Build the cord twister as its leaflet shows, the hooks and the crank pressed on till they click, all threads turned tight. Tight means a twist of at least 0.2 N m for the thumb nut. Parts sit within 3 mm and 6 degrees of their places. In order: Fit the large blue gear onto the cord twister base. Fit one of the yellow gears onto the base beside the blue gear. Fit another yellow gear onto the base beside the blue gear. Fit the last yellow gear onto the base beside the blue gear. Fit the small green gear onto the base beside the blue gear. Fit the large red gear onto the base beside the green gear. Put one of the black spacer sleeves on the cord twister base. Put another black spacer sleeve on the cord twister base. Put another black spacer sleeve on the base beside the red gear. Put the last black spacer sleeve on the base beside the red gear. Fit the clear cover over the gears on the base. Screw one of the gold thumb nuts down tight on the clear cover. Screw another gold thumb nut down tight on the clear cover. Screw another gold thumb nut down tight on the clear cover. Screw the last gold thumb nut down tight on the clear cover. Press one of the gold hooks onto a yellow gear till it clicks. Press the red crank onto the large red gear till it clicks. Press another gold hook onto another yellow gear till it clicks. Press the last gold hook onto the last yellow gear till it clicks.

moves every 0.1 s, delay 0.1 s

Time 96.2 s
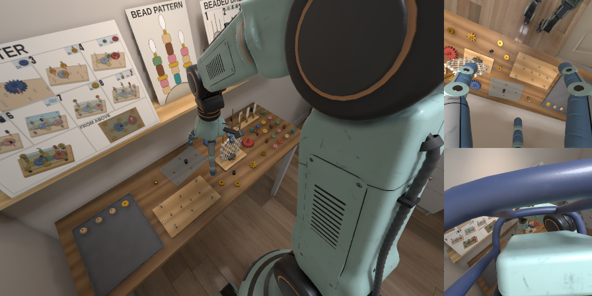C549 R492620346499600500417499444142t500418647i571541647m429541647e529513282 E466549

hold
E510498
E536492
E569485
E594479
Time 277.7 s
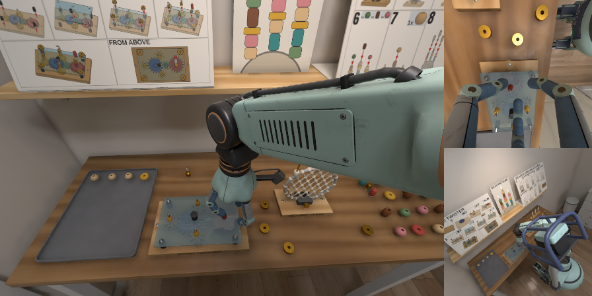C542 R511608306502600495455496411040t500472646i524514647m476514647e552514243 E497542

R541526500503489501500
R531523501503491500500
R519516500502494500500
R510509500
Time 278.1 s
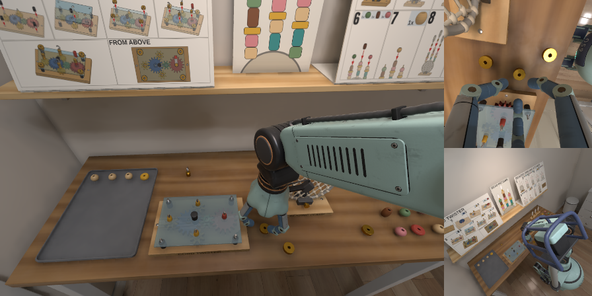C542 R527618306500600499469499405040t500472646i524514647m476514646e555512236 E497542

R504504500
hold
R501501500
hold
hold
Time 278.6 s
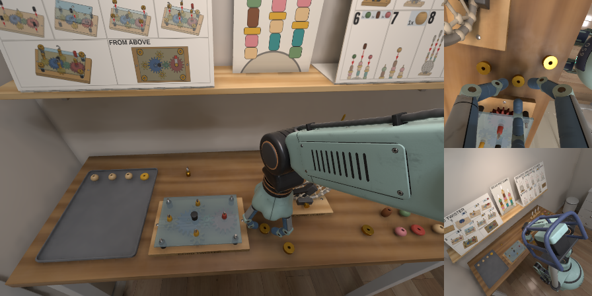C542 R529620306500600500470499405040t500472646i524514647m476514646e555512236 E497542

hold
R500507500
R501515500
R501518500
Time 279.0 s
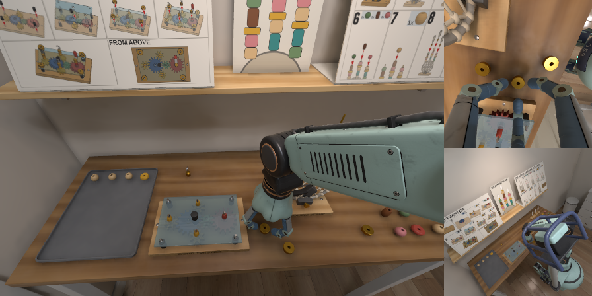C542 R529622306500600500470500405040t500472646i524514647m476514646e554513237 E497542

R501516500501499500500
R500510500
R500503500500500500500
hold
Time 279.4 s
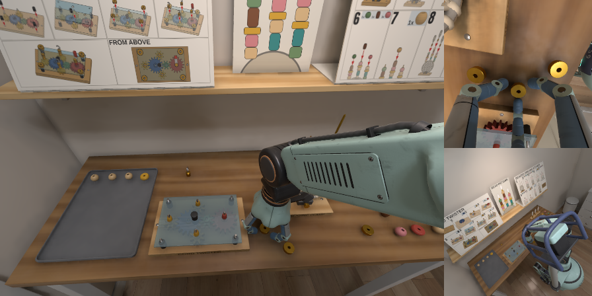C542 R530627306500600500471500404040t500472646i524514647m476514646e553513240 E497542

R500500500
Rt500505500i496498500m504498500
hold
Rt500505500i496498500m504498500
Rt500505500i496498500m504498500
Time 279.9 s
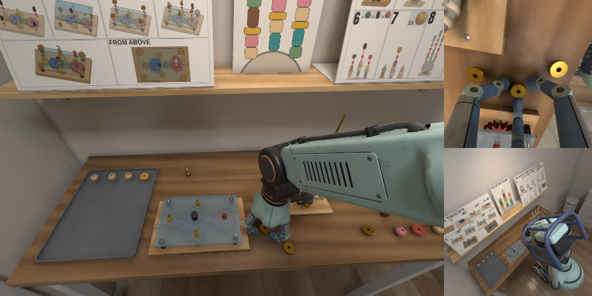C542 R530627306500600500471500404034t500476646i522512647m478513647e553513240 E497542

Rt500504500i496498500m504498500
Rt500505500i496498500m504497500
Rt500505500i496497500m504497500
Rt500501500i499499500m501499500
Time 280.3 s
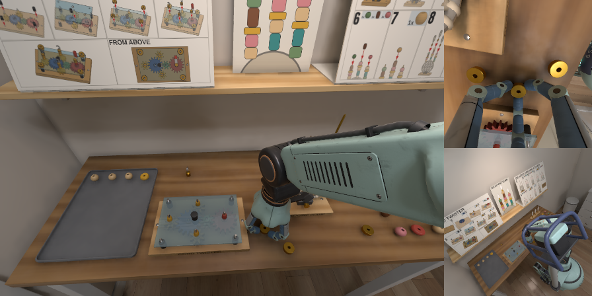C542 R530627306500600500471500404024t500481647i518510647m482510647e553513240 E497542

Rt500504498i494496497m506497497
Rt500508496i488493494m511494494
R500499500t500511494i486492492m514492492
R500493500m513493493
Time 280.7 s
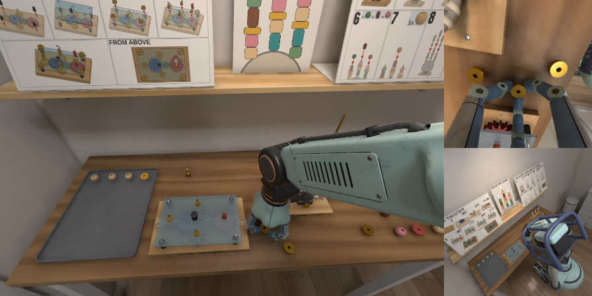C542 R530627306500600500471500404022t500482647i517510647m484510646e553513240 E497542

R500486500t500510495
R498482501
R495480502501499499500
R491481502501497499500
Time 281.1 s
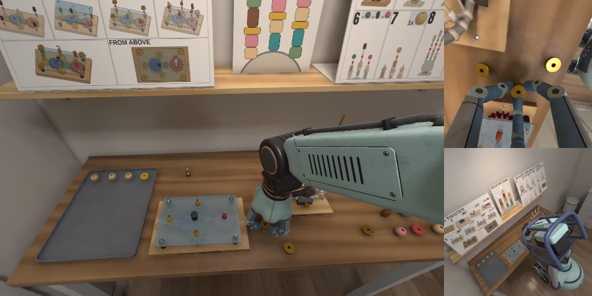C542 R529621306500600500471500404021t500482646i516510646m484509646e554513237 E497542

R488482504501496500500
R486485506500495499500
R484487508500494499500
R483489509500494500500
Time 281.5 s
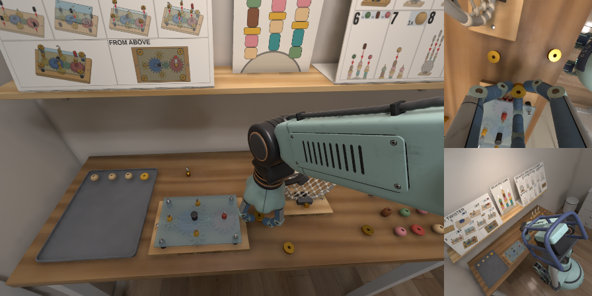C542 R524614308502600501477502403021t500482646i516510646m484509646e555512236 E497542

R484490510500494500500
R485491512500493500500
R485493514500493500500
R485494515500493500500
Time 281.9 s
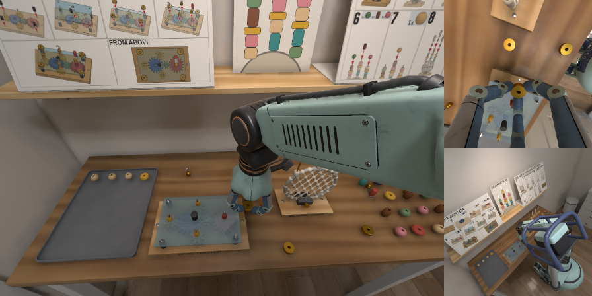C542 R516609314502600502489502401021t500482646i516510646m484509646e553514242 E497542

R486495516499492500500
R487497517499492501500
R488501517499492501500
R490506515499493501500i488491494
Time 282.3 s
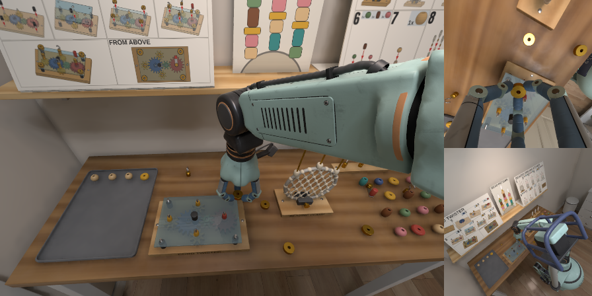C542 R511608320501600501499501400021t500482646i516510646m484509646e550515247 E497542

R492510512500495501500
R496509506
R499505502
R500503500
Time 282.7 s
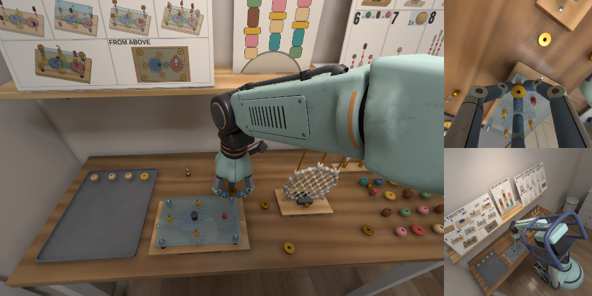C542 R508611324500600500505500400021t500482646i517509646m484510646e547518253 E497542

hold
hold
hold
R500503500
R500506500499500499500
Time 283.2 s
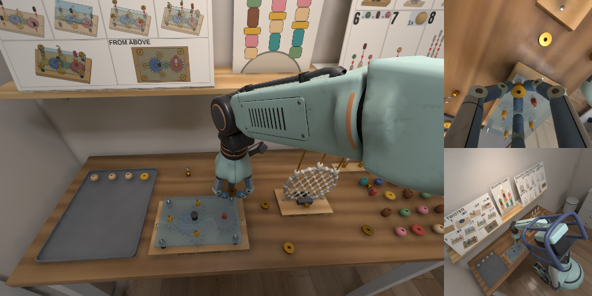C542 R508612324500600500505500400021t500482646i517509646m484510646e547518253 E497542

R500508500
R500507500
R500506500i487492493
R500505500
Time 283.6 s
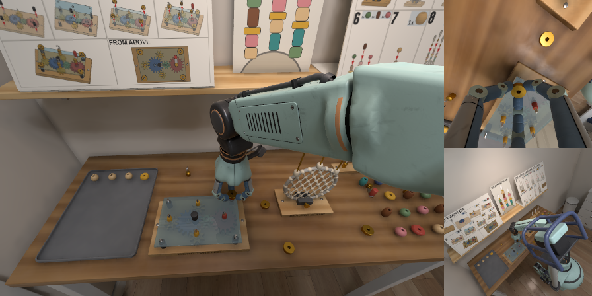C542 R508615324501600499505499400021t500482646i517509646m484510646e546518255 E497542

R500503500
hold
hold
R500501500500524500500
R500501500500548501500
